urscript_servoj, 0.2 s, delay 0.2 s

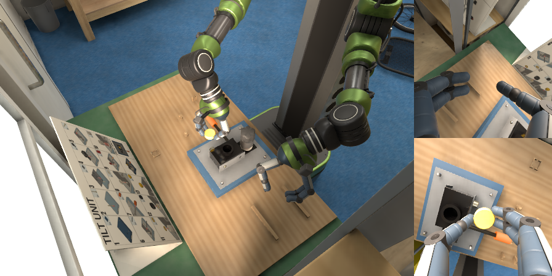R joints -31 22 64 38 -75 85, 526 120 124, 17 4 -98, 44 -90 4, 27, tips 0 -22 145, 12 22 147, -12 22 146. L joints 36 -10 103 58 -59 69, 518 413 203, 60 26 -76, 63 -74 24, 40, tips 0 29 130, 12 -28 130, -12 -28 131. Torso joints 806. Base. Camera 792 575 886, -27 -49 -83, -85 53 -4
servoj([-0.5495, 0.3791, 1.1086, 0.6657, -1.3132, 1.4817]) # right
rq_move(200) # right
set_thumb([0.000, -0.022, 0.145]) # right
set_index([0.012, 0.022, 0.147]) # right
set_middle([-0.012, 0.022, 0.146]) # right
servoj([0.6249, -0.1686, 1.8050, 1.0090, -1.0377, 1.2103]) # left
rq_move(174) # left
set_thumb([0.000, 0.029, 0.130]) # left
set_index([0.012, -0.028, 0.130]) # left
set_middle([-0.012, -0.028, 0.131]) # left
set_torso([0.806])
set_base([0.000, 0.000, 0.0000])

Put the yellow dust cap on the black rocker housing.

servoj([-0.6599, 0.4386, 1.0212, 0.6714, -1.2665, 1.4933]) # right
rq_move(230) # right
set_thumb([0.000, -0.008, 0.140]) # right
set_index([0.012, 0.010, 0.143]) # right
set_middle([-0.012, 0.011, 0.143]) # right
rq_move(175) # left
set_middle([-0.012, -0.028, 0.130]) # left
set_base([0.000, 0.000, -0.0003])
